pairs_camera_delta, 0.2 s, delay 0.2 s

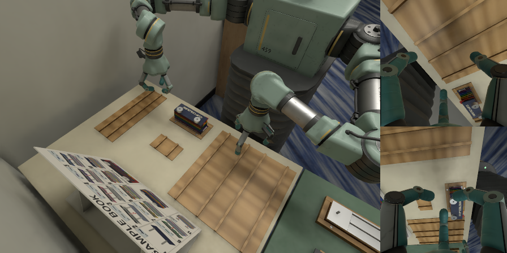R -120 -146 836, 0 64 76, 96 -21 18, 38, tips 0 -27 132, 23 13 132, -23 14 132. L 200 45 750, -1 63 77, -62 61 -50, 110, tips 0 63 147, 55 -31 147, -55 -32 147. Base. Camera 708, 1 -64 -77

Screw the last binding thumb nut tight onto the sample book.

R: position x=-17 y=-7 z=+6 rotation rx=+0.1 ry=-0.3 rz=+0.2 grip=-1 thumb thumb_x=+0 thumb_y=+0 thumb_z=+0 index index_x=+0 index_y=+0 index_z=+0 middle middle_x=+0 middle_y=+0 middle_z=+0 | L: position x=+0 y=+0 z=+0 grip=+1 thumb thumb_x=+0 thumb_y=+0 thumb_z=+0 index index_x=+0 index_y=+0 index_z=+0 middle middle_x=+0 middle_y=+0 middle_z=+0 | base forward=+0 left=+0 turn_left=+0.0
